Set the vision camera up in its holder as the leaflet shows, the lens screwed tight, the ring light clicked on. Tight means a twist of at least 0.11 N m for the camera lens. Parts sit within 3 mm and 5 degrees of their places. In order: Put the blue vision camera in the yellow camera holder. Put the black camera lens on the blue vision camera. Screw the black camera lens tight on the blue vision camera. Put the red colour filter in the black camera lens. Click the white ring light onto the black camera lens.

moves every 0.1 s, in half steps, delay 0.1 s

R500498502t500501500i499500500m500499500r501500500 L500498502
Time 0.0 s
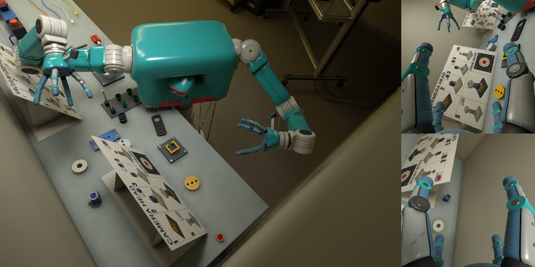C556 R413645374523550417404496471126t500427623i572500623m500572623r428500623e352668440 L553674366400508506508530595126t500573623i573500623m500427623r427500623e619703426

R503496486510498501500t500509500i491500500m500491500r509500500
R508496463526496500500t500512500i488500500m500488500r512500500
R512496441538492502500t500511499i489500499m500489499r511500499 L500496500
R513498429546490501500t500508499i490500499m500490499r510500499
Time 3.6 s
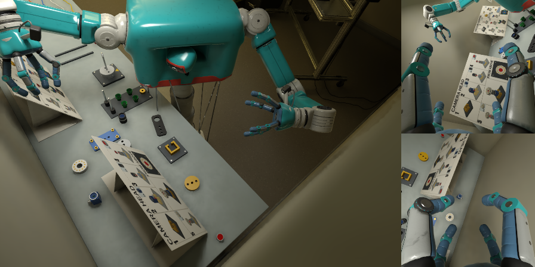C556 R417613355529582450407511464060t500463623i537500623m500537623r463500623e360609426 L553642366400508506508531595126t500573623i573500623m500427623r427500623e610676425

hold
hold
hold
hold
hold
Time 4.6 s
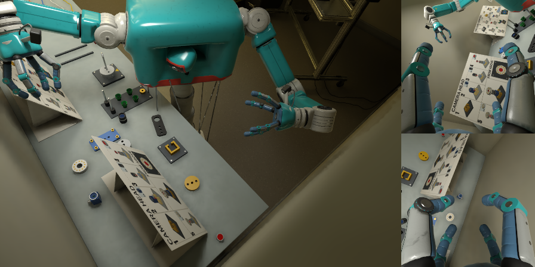C556 R417615354529583452407511464060t500463623i537500623m500537623r463500623e360609426 L553642366400508506508530595126t500573623i573500623m500427623r427500623e609676425

R501518488502500502500e500504494
R499526486504502502500e502500494
R499528484504500502500e502500494
R499532484504500502500e502502494
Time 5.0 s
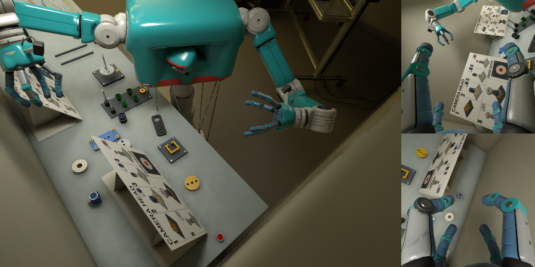C556 R416621351527584453407511465060t500463623i537500623m500537623r463500623e360609424 L553642366400508506508531595126t500573623i573500623m500427623r427500623e610676425

R499536484502500502500e502502496
R499538482504500502500e502500494
R497542482504500504500e500500496
R497542484504500504500e501502492
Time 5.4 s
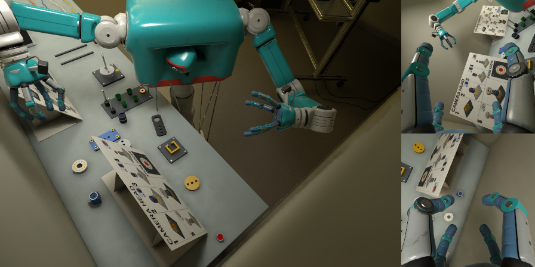C556 R416630347526586456407510465060t500463623i537500623m500537623r463500623e360609423 L553642366400508506508531595126t500573623i573500623m500427623r427500623e610676425

R495546486506500502500e502502494
R495546486504500502500e502500496
R493548490504500504500e500500498
R493550492506498504500e500500496
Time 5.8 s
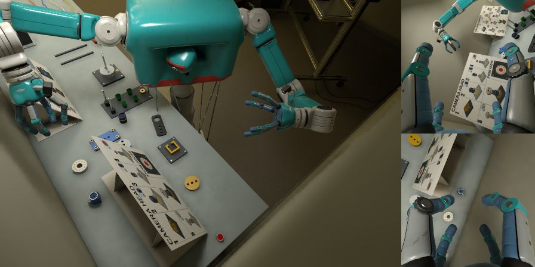C556 R415641343524588459407510465060t500463623i537500623m500537623r463500623e360610422 L553642366400508506508530595126t500573623i573500623m500427623r427500623e610676425

R491552493506498502500e502498496
R492550495504500502500e500502498
R492550499504500504500e500500500
R492550503506500504500e502500496
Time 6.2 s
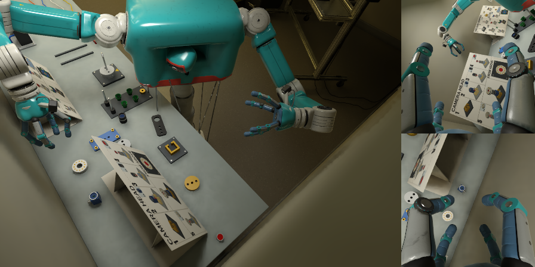C556 R413652342523590463407510465060t500463623i537500623m500537623r463500623e361610421 L553642366400508506508530595126t500573623i573500623m500427623r427500623e610676425

R490544503506500502500e500500498
R490546505506498502500e500500498
R490544507504498502500
R493540509504500502500
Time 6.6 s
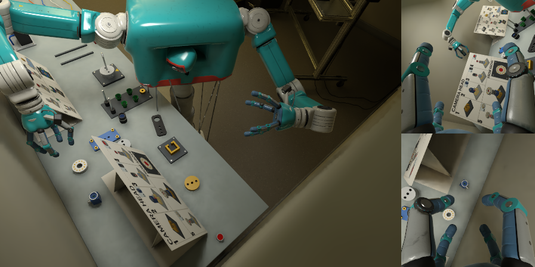C556 R411663343522592468407510465060t500463623i537500623m500537623r463500623e361610421 L553642366400508506508531595126t500573623i573500623m500427623r427500623e609676425

R491538511504500502500
R491534511504498500500
R493530511504498500500e504496500
R493526511504500502500e504494498
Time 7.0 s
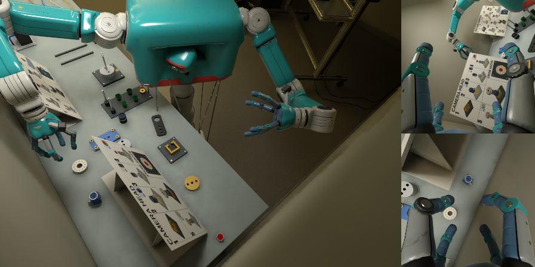C556 R409672345522593471407511464060t500463623i537500623m500537623r463500623e360610421 L553642366400508506508530595126t500573623i573500623m500427623r427500623e609676425

R495522508 L500496502
R495520510504500500500
R495516508
R496510506
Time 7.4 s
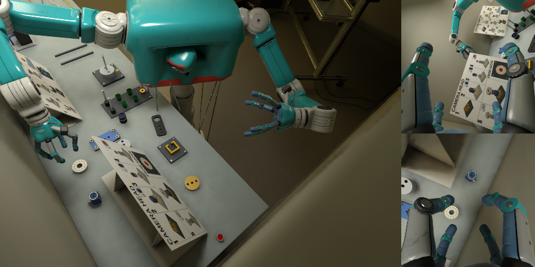C556 R408677346522594473407512465060t500463623i537500623m500537623r463500623e360610421 L553642366400508506508530595126t500573623i573500623m500427623r427500623e610676425

R498504504
R498500504
hold
hold
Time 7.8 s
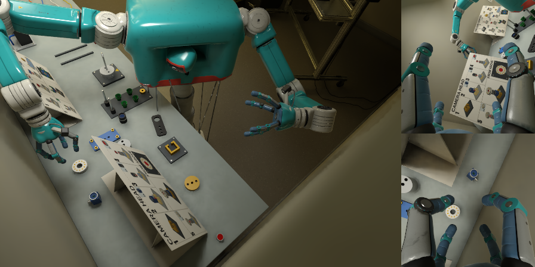C556 R408679347522594473407512465060t500463623i537500623m500537623r463500623e360610421 L553642366400508506508530595126t500573623i573500623m500427623r427500623e610676425

hold
R513510487504500504500
R526526470511500509500
R537540455515500513500e536516411
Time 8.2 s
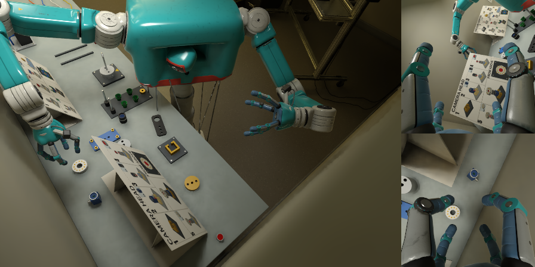C556 R410682344519595477407510465060t500463623i537500623m500537623r463500623e362612415 L553642367400508506508531595126t500573623i573500623m500427623r427500623e610676425

R543546449519500517500e551518398
R545550449521500521500e563530394
R543558453523500521500e570536401
R541562457519500517500
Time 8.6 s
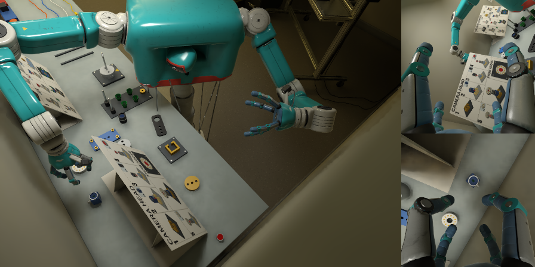C556 R419694333506600493406503466060t500463623i537500623m500537623r463500623e375618392 L553642366400508506508530595126t500573623i573500623m500427623r427500623e610676425

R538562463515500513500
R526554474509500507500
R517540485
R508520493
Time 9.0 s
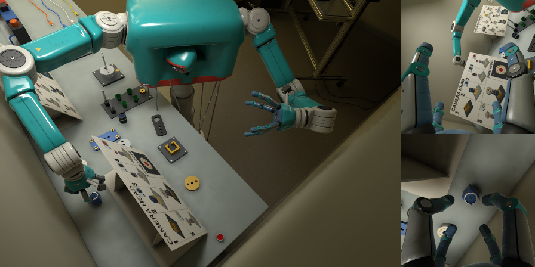C556 R425706327500600501406500466060t500463623i537500623m500537623r463500623e386626381 L553642366400508506508530595126t500573623i573500623m500427623r427500623e610676425

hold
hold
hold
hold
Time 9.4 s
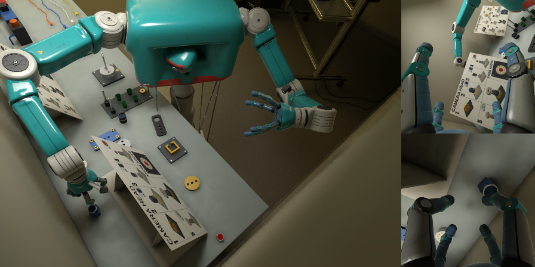C556 R425707326500600500406500466060t500463623i537500623m500537623r463500623e386626381 L553642366400508506508530595126t500573623i573500623m500427623r427500623e610676425

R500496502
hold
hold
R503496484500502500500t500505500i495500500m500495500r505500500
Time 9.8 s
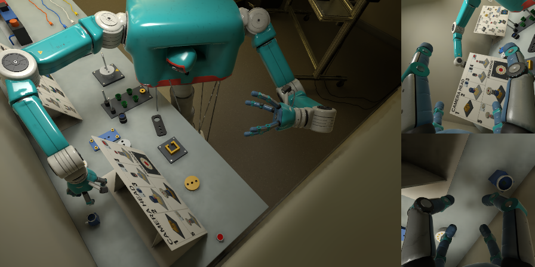C556 R425707326500600500406500466060t500463623i537500623m500537623r463500623e386626381 L553642366400508506508530595126t500573623i573500623m500427623r427500623e609676425

R506498464500506500500
R507500447500508500500t500505500
R508502441500508500500t500505500i496500500m500496500r504500500
R508514441500508500500t500504500i496500500m500496500r504500500
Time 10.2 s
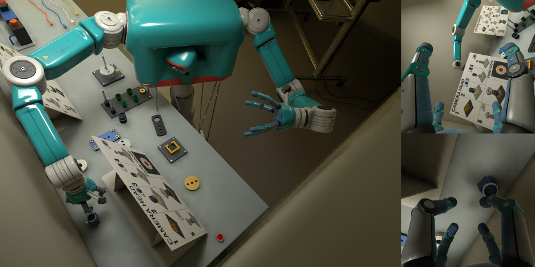C556 R426708316500600500404501471049t500470623i532500623m500532623r468500623e394630376 L553642366400508506508530595126t500573623i573500623m500427623r427500623e609676425

R507528449498508500500i497500500m500497500r503500500
R504542466498506500500t500508497i489500497m500489497r511500497
R501546484498504500500t500505500i494500500m500494500r506500500
R500542498t500510501i490500501m500490501r510500501
